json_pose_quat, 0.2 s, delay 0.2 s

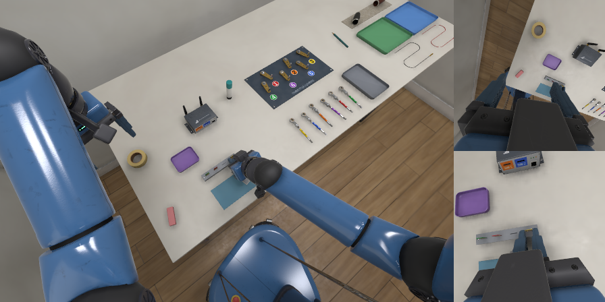R 431 -253 828, 60 -15 -79, -24 -97 0, 15. L 594 -17 1100, 0 0 -100, 0 -100 0, 94. Base. Camera 274 -39 1491, 28 -31 -91, -77 -64 -1
{"right": {"position": [0.431, -0.253, 0.828], "rotation": [0.039, 0.939, -0.112, 0.322], "gripper": 0.015}, "left": {"position": [0.594, -0.017, 1.100], "rotation": [0.000, -1.000, 0.000, 0.000], "gripper": 0.094}, "base": [0.000, 0.000, 0.000]}

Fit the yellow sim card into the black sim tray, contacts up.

{"right": {"position": [0.425, -0.255, 0.852], "rotation": [0.049, 0.943, -0.166, 0.284], "gripper": 0.013}, "left": {"position": [0.594, -0.018, 1.100]}}
